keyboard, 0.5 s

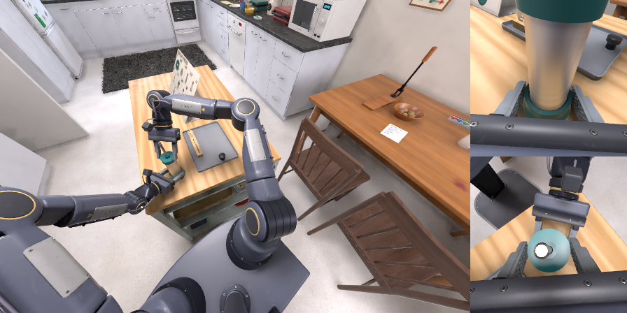R -284 530 390, -6 86 -50, -99 0 11, 59. L -285 653 388, 39 41 83, 91 1 -43, 65. Base. Camera 680, 0 81 59, 100 0 0

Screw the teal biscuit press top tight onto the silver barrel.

R> a1 e55 x9 L> x10
